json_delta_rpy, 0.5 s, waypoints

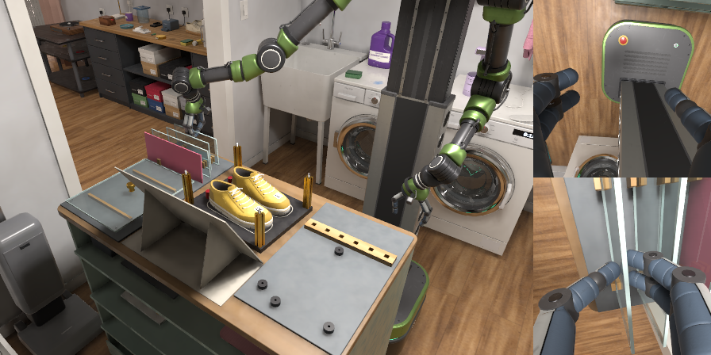R 382 -712 982, 16 1 -99, 99 0 16, 4, tips 0 -10 146, 12 10 147, -12 11 146. L 186 140 827, 0 0 -100, 0 -100 0, 83, tips 0 51 145, 12 -49 147, -12 -50 146. Base. Camera 1411 401 1748, -67 -49 -55, -59 81 0

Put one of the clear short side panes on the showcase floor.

{"right": {"position": {"x": 1.2, "y": 0.6, "z": 15.0}, "grip": 0.00, "thumb": {"thumb_x": 0.0, "thumb_y": 26.9, "thumb_z": -14.9}, "index": {"index_x": 0.0, "index_y": -21.1, "index_z": -9.9}, "middle": {"middle_x": 0.0, "middle_y": -20.4, "middle_z": -9.5}}, "left": {"position": {"x": 0.0, "y": 0.1, "z": 0.0}, "thumb": {"thumb_x": 0.0, "thumb_y": 0.3, "thumb_z": 0.0}, "index": {"index_x": 0.0, "index_y": 0.1, "index_z": -0.1}, "middle": {"middle_x": 0.0, "middle_y": -0.1, "middle_z": -0.2}}, "base": {"forward": -0.1, "left": 0.0, "turn_left": 0.0}}
